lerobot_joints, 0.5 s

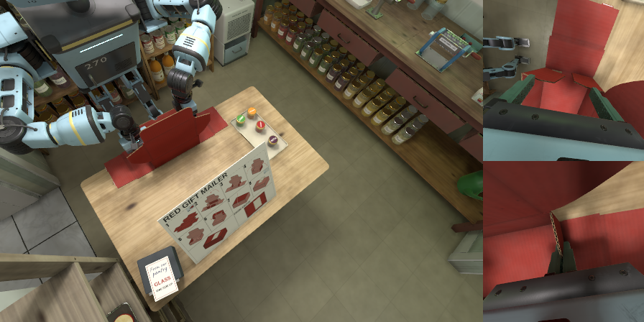R joints 112 31 -94 106 -115 81 -100, 542 -114 32, 35 -2 -93, -5 -100 0, 2. L joints 141 23 -119 93 -66 72 -34, 521 113 104, 0 0 -100, 100 -7 0, 106. Torso joints 419. Base. Camera 1050 -153 950, -24 33 -91, 65 75 10
{"right_j1.pos": 112.4, "right_j2.pos": 31.1, "right_j3.pos": -94.2, "right_j4.pos": 105.9, "right_j5.pos": -114.5, "right_j6.pos": 81.2, "right_j7.pos": -99.9, "right_grip.pos": 2, "left_j1.pos": 141.1, "left_j2.pos": 22.8, "left_j3.pos": -119.0, "left_j4.pos": 93.3, "left_j5.pos": -66.2, "left_j6.pos": 71.9, "left_j7.pos": -33.5, "left_grip.pos": 96, "t1.pos": 419.2, "forward.pos": 0.0, "left.pos": 0.0, "turn_left.pos": 0.0}

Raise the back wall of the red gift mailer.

{"right_j1.pos": 112.3, "right_j2.pos": 30.8, "right_j3.pos": -94.4, "right_j4.pos": 105.5, "right_j5.pos": -114.3, "right_j6.pos": 81.4, "right_j7.pos": -100.2, "right_grip.pos": 0, "left_j1.pos": 140.0, "left_j2.pos": 22.5, "left_j3.pos": -119.4, "left_j4.pos": 93.3, "left_j5.pos": -67.2, "left_j6.pos": 70.9, "left_j7.pos": -33.4, "left_grip.pos": 96, "t1.pos": 419.1, "forward.pos": 0.0, "left.pos": -0.1, "turn_left.pos": 0.0}
